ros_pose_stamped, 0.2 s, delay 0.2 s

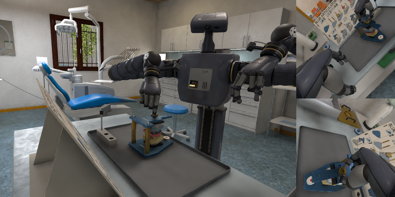R 504 -2 143, 1 1 -100, 79 61 1, 11, tips 17 29 125, 15 64 126, 7 45 69, -10 41 63, -22 41 56. L 389 279 227, 0 0 -100, -87 50 0, 68, tips 15 -5 125, 24 -88 125, 6 -88 126, -10 -40 66, -22 -39 59. Camera 1030 389 330, -76 -61 -20, -63 77 3
right_pose: {position: {x: 0.5043, y: -0.0018, z: 0.1435}, orientation: {x: 0.443, y: 0.897, z: 0.004, w: 0.001}}
right_gripper: {position: 0.0109}
right_thumb: {thumb_x: 0.0166, thumb_y: 0.0286, thumb_z: 0.1246}
right_index: {index_x: 0.0150, index_y: 0.0643, index_z: 0.1257}
right_middle: {middle_x: 0.0068, middle_y: 0.0447, middle_z: 0.0690}
right_ring: {ring_x: -0.0101, ring_y: 0.0408, ring_z: 0.0628}
right_little: {little_x: -0.0218, little_y: 0.0410, little_z: 0.0561}
left_pose: {position: {x: 0.3894, y: 0.2791, z: 0.2272}, orientation: {x: -0.501, y: 0.866, z: 0.002, w: 0.001}}
left_gripper: {position: 0.0678}
left_thumb: {thumb_x: 0.0148, thumb_y: -0.0050, thumb_z: 0.1245}
left_index: {index_x: 0.0240, index_y: -0.0877, index_z: 0.1254}
left_middle: {middle_x: 0.0061, middle_y: -0.0879, middle_z: 0.1256}
left_ring: {ring_x: -0.0097, ring_y: -0.0400, ring_z: 0.0658}
left_little: {little_x: -0.0216, little_y: -0.0393, little_z: 0.0593}

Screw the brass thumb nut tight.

right_pose: {position: {x: 0.5042, y: -0.0016, z: 0.1434}, orientation: {x: 0.443, y: 0.896, z: 0.004, w: 0.001}}
right_gripper: {position: 0.0135}
right_thumb: {thumb_x: 0.0039, thumb_y: 0.0283, thumb_z: 0.1245}
right_index: {index_x: 0.0275, index_y: 0.0645, index_z: 0.1255}
right_middle: {middle_x: 0.0067, middle_y: 0.0446, middle_z: 0.0681}
right_ring: {ring_x: -0.0102, ring_y: 0.0409, ring_z: 0.0630}
right_little: {little_x: -0.0213, little_y: 0.0411, little_z: 0.0557}
left_pose: {position: {x: 0.3893, y: 0.2794, z: 0.2271}, orientation: {x: -0.501, y: 0.866, z: 0.002, w: 0.001}}
left_gripper: {position: 0.0683}
left_thumb: {thumb_x: 0.0149, thumb_y: -0.0049, thumb_z: 0.1245}
left_index: {index_x: 0.0240, index_y: -0.0879, index_z: 0.1254}
left_middle: {middle_x: 0.0061, middle_y: -0.0888, middle_z: 0.1256}
left_ring: {ring_x: -0.0097, ring_y: -0.0400, ring_z: 0.0657}
left_little: {little_x: -0.0214, little_y: -0.0393, little_z: 0.0587}
